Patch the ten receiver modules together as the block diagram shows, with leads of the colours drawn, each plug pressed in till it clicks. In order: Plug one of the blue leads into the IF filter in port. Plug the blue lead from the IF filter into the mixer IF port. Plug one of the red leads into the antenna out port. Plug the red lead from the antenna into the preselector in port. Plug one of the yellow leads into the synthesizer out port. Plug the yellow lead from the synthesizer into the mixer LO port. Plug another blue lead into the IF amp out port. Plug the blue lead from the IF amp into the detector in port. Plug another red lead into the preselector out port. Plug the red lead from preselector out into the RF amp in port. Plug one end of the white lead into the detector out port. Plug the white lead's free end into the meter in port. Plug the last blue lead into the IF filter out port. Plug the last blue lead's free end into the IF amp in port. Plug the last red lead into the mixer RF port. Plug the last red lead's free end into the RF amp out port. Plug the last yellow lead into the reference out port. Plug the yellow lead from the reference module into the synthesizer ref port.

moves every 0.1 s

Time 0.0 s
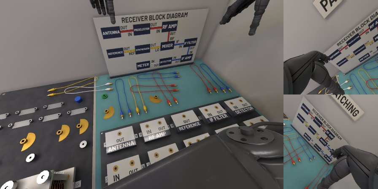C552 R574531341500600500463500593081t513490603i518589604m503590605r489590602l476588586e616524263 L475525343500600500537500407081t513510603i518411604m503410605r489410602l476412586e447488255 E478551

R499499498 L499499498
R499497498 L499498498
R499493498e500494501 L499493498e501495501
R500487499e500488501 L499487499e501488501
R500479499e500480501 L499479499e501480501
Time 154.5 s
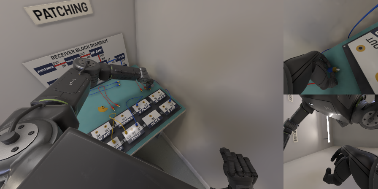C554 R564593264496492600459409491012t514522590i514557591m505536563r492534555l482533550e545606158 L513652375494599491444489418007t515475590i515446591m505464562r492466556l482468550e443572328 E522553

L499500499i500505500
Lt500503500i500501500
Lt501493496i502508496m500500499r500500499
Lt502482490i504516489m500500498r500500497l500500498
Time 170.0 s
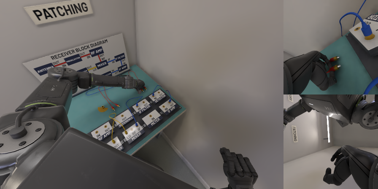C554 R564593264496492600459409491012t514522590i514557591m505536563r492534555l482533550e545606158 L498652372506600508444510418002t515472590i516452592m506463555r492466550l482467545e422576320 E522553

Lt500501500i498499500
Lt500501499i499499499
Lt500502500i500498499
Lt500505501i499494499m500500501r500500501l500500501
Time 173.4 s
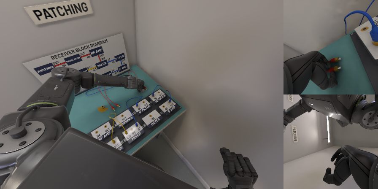C554 R564593264496492600459409491012t514522590i514557591m505536563r492534555l482533550e545606158 L498652373503600506455507411007t514474590i515447591m506463562r492466555l482467549e424577321 E522553

Lt500499500i500505500
Lt500498500i501505500
Lt500497500i500501500
Lt501494497i501507496m500500499r500500499
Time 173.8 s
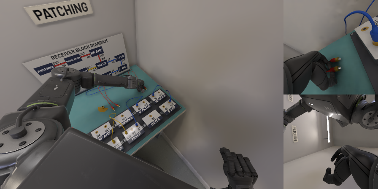C554 R564593264496492600459409491012t514522590i514557591m505536563r492534555l482533550e545606158 L498652373503600506455507411003t514473591i515451592m506463562r492466555l482467549e424577321 E522553

Lt502488493i503512492m500500497r500500497l501500498
L500500499t502486492i503514490
Li503512493m500500497r500500498
Lt501489495i502510495m500500497r500500498l501500498
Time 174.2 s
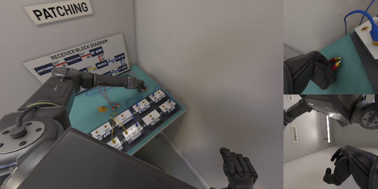C554 R564593264496492600459409491012t514522590i514557591m505536563r492534555l482533550e545606158 L498652373503600506455507411000t515469588i516456589m506463558r492466552l483467547e424577321 E522553

Lt501491496i502509496r500500498
Lt501490496i502510495m500500497r500500498l500500498
Lt501489495r500500498l500500498
hold
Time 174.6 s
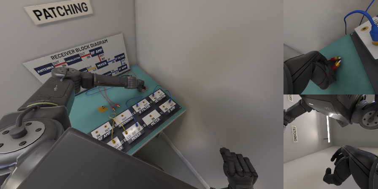C554 R564593264496492600459409491012t514522590i514557591m505536563r492534555l482533550e545606158 L498652373503600506455507411000t515468589i516456591m506463555r492466550l483467545e424577321 E522553

Lt501489494i502511493m500500498r499499498l500499498
hold
hold
Lt501488494i502512493m500499499r500499499l500499499
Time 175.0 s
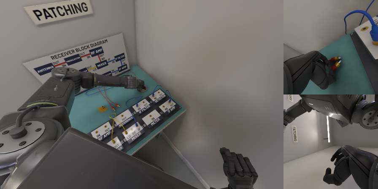C554 R564593264496492600459409491012t514522590i514557591m505536563r492534555l482533550e545606158 L498652373503600506455507411000t515468589i517456591m506463553r491466548l482466543e424577321 E522553

hold
hold
L497499497500501500500
L494499495500502500500
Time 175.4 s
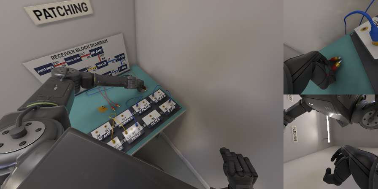C554 R564593264496492600459409491012t514522590i514557591m505536563r492534555l482533550e545606158 L498652372503600506455507411000t515468590i516457591m506462553r492465547l482465543e424577321 E522553

L489499492500505500500
L485500490500507500500
L485500490500508500500
L488500491500507500500
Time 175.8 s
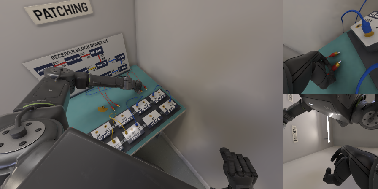C554 R564593264496492600459409491012t514522590i514557591m505536563r492534555l482533550e545606158 L494652370503600506449507414000t515468590i516457592m506462553r492465547l482465543e419576319 E522553

hold
L497500497
hold
hold
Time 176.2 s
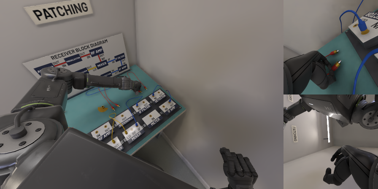C554 R564593264496492600459409491012t514522590i514557591m505536563r492534555l482533550e545606158 L492652369504600506446507416000t515468590i516457592m506462553r492465547l482465543e417575318 E522553

hold
Lt501489494i502511493r500499500
Lt501496497i501502496m500501503r500500502l501501502
Lt500506500i499491499m499500506r500501503l501501505
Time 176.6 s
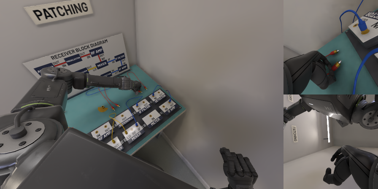C554 R564593264496492600459409491012t514522590i514557591m505536563r492534555l482533550e545606158 L492652369504600506446507416000t515468589i516455591m506463555r492465549l482466544e417575318 E522553

Lt500510501i498487500m499501508r500502506l500501504
L500499499t500511502i498487501m500501506r500501505
Lt500506501i499494501m500500502l500500501
Lt500501500m500500502r500500502l500500501
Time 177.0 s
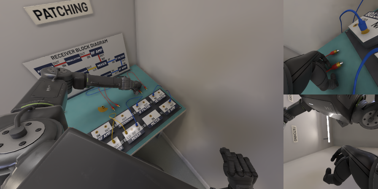C554 R564593264496492600459409491012t514522590i514557591m505536563r492534555l482533550e545606158 L492652369504600506446507416013t515478591i514443591m505464561r492466554l482467547e417575318 E522553

Ll500500501
L500498499m500500501r500500501l500500501
L500495499l500500501
L500491499500499500500l500500501e499493502
L502485499499498501500
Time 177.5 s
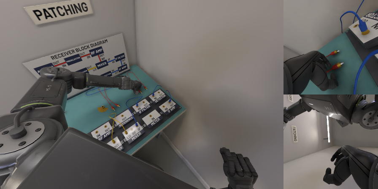C554 R564593264496492600459409491012t514522590i514557591m505536563r492534555l482533550e545606158 L492651369504600506446507416012t515478590i514443592m505464562r492466555l482467549e417574318 E522553

L503483498498496501500
L505484498497494502500
L505489498496493502500
L505493498496494502500
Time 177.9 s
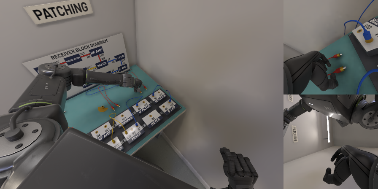C554 R564593264496492600459409491012t514522590i514557591m505536563r492534555l482533550e545606158 L493646368502600503451504413012t515478590i514443592m505464562r492466555l482467549e418571320 E522553

L504496498497495502500
hold
hold
hold
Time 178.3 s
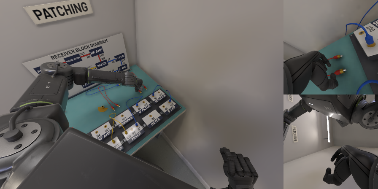C554 R564593264496492600459409491012t514522590i514557591m505536563r492534555l482533550e545606158 L494645368500600500455500411012t515478590i514443592m505464562r492466555l482467549e420571321 E522553

hold
L502502498500511500500
L504505497499522500500
L505508497499528500500
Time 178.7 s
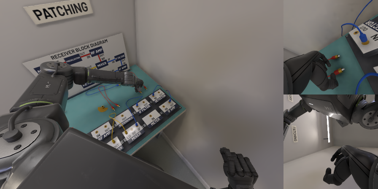C554 R564593264496492600459409491012t514522590i514557591m505536563r492534555l482533550e545606158 L495646368500600500443499418012t515478590i514443592m505464562r492466555l482467549e419570321 E522553

L504508498500526500500
L502509498500518499500
L501508499
L500509499
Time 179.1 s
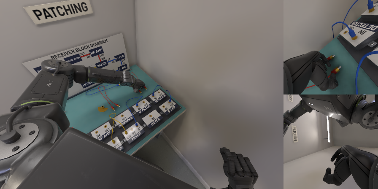C554 R564593264496492600459409491012t514522590i514557591m505536563r492534555l482533550e545606158 L496649367500600500428500430012t515478590i514443592m505464562r492466555l482467549e420569321 E522553

L500508498
L500507499e505501502
L500504499t500498500i500503500l501501501
Lt500495500i500505500
